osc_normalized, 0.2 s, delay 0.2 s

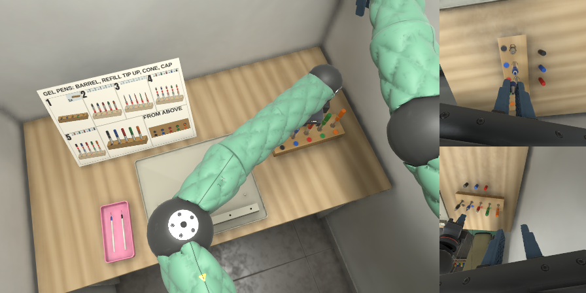R 994 -386 412, -30 -8 -95, 28 -96 -1, 30. L 843 -185 179, 0 0 -100, 90 -43 0, 11. Base. Camera 534 220 1068, 34 -14 -93, -38 -92 0

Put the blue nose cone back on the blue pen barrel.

[-0.002, 0.002, 0.003, 0.000, 0.000, 0.000, 0.46, 0.000, 0.001, -0.003, 0.000, 0.000, 0.000, 0.85, 0.000, 0.000, 0.000]
